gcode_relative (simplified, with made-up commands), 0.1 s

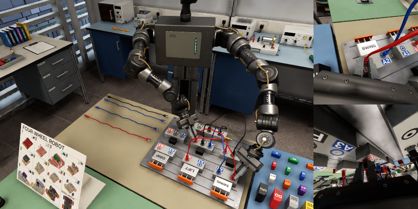R 571 135 70, 51 49 -70, -69 72 0, 12. L 763 334 71, 49 -52 -70, -72 -69 0, 12. Base. Camera 1377 154 940, -75 -21 -62, -23 97 -4

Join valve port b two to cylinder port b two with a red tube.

T1 G91 G1 X-0.1 Y0.2 Z2.0 A0.0 B-0.3 C-0.4 S0.0
T2 G91 G1 X-0.2 Y0.3 Z0.9 A-0.2 B-0.4 C0.0 S0.2
